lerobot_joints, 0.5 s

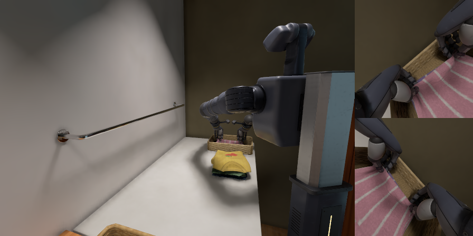R joints 83 22 -114 82 43 -55 96, 640 -95 49, 3 5 -100, 98 -18 2, 0, tips 16 43 123, 21 59 126, 4 57 125, -13 52 122, -27 55 109. L joints 77 9 -103 40 104 -33 -12, 716 36 48, -3 -5 -100, -79 61 -1, 0, tips 17 -44 122, 21 -58 126, 4 -57 125, -12 -51 122, -27 -53 109. Torso joints 707. Base. Camera -630 594 492, 97 -15 -18, -16 -99 -3
{"right_j1.pos": 83.3, "right_j2.pos": 22.3, "right_j3.pos": -113.9, "right_j4.pos": 81.6, "right_j5.pos": 43.2, "right_j6.pos": -55.4, "right_j7.pos": 95.8, "right_grip.pos": 0, "right_thumb_x.pos": 16.0, "right_thumb_y.pos": 43.0, "right_thumb_z.pos": 122.6, "right_index_x.pos": 20.9, "right_index_y.pos": 58.7, "right_index_z.pos": 125.8, "right_middle_x.pos": 3.7, "right_middle_y.pos": 57.0, "right_middle_z.pos": 124.6, "right_ring_x.pos": -12.7, "right_ring_y.pos": 52.4, "right_ring_z.pos": 121.9, "right_little_x.pos": -27.3, "right_little_y.pos": 54.5, "right_little_z.pos": 109.4, "left_j1.pos": 76.6, "left_j2.pos": 9.0, "left_j3.pos": -103.2, "left_j4.pos": 39.9, "left_j5.pos": 104.2, "left_j6.pos": -33.4, "left_j7.pos": -12.3, "left_grip.pos": 0, "left_thumb_x.pos": 16.8, "left_thumb_y.pos": -43.7, "left_thumb_z.pos": 122.3, "left_index_x.pos": 20.6, "left_index_y.pos": -57.5, "left_index_z.pos": 125.8, "left_middle_x.pos": 3.8, "left_middle_y.pos": -56.8, "left_middle_z.pos": 125.4, "left_ring_x.pos": -12.3, "left_ring_y.pos": -51.0, "left_ring_z.pos": 122.0, "left_little_x.pos": -27.3, "left_little_y.pos": -53.0, "left_little_z.pos": 109.3, "t1.pos": 706.9, "forward.pos": 0.0, "left.pos": 0.0, "turn_left.pos": 0.0}

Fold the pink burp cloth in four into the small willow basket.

{"right_j1.pos": 83.5, "right_j2.pos": 22.4, "right_j3.pos": -113.8, "right_j4.pos": 81.4, "right_j5.pos": 43.6, "right_j6.pos": -55.3, "right_j7.pos": 95.3, "right_grip.pos": 20, "right_thumb_x.pos": 15.3, "right_thumb_y.pos": 30.3, "right_thumb_z.pos": 124.0, "right_index_x.pos": 21.1, "right_index_y.pos": 63.9, "right_index_z.pos": 125.0, "right_middle_x.pos": 3.7, "right_middle_y.pos": 62.4, "right_middle_z.pos": 125.4, "right_ring_x.pos": -12.7, "right_ring_y.pos": 63.8, "right_ring_z.pos": 121.8, "right_little_x.pos": -27.2, "right_little_y.pos": 64.8, "right_little_z.pos": 109.4, "left_j1.pos": 76.7, "left_j2.pos": 8.8, "left_j3.pos": -102.9, "left_j4.pos": 39.3, "left_j5.pos": 104.3, "left_j6.pos": -33.8, "left_j7.pos": -12.8, "left_grip.pos": 19, "left_thumb_x.pos": 15.4, "left_thumb_y.pos": -31.0, "left_thumb_z.pos": 124.8, "left_index_x.pos": 20.6, "left_index_y.pos": -62.8, "left_index_z.pos": 125.5, "left_middle_x.pos": 3.7, "left_middle_y.pos": -63.3, "left_middle_z.pos": 125.0, "left_ring_x.pos": -12.3, "left_ring_y.pos": -63.0, "left_ring_z.pos": 121.7, "left_little_x.pos": -27.2, "left_little_y.pos": -64.9, "left_little_z.pos": 109.3, "t1.pos": 706.9, "forward.pos": 0.0, "left.pos": 0.0, "turn_left.pos": 0.0}
